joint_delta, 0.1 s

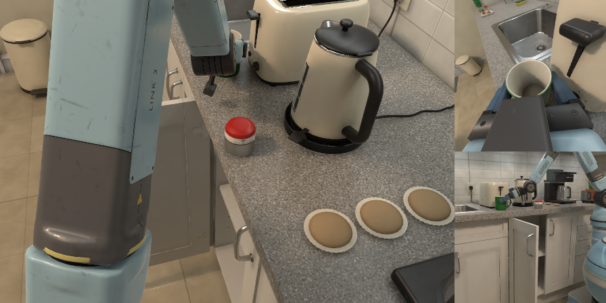R joints -60 28 -1 119 -12 -32 7, 520 657 980, 37 83 -42, 91 -41 0, 79. Camera 246 -204 1489, 23 68 -69, 96 -29 3

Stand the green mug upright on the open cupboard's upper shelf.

R501501500500499500501490
